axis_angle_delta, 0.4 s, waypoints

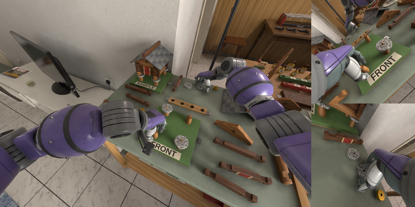R 704 -262 -2, 0 0 -100, 93 36 0, 26, tips 16 18 107, 16 75 107, 6 43 72, -10 41 64. L 395 1 38, -1 0 -100, -78 63 1, 30, tips 15 -24 124, 24 -70 125, 6 -69 125, -10 -41 66. Base. Head 0 48. Camera 184 0 441, 67 0 -74, 0 -100 0

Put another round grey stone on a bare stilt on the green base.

right position: 0.0 0.0 0.7; gripper: 1.1; thumb: 0.0 0.6 -0.1; index: 0.1 -0.6 -0.1; middle: 0.0 0.0 -0.4; ring: 0.0 0.0 -0.4
left position: 0.0 0.0 0.0; gripper: 3.0; thumb: 0.0 0.0 0.0; index: 0.0 0.0 0.0; middle: 0.0 0.0 0.0; ring: 0.0 0.0 -0.1
base: 0.0 0.0 0.0
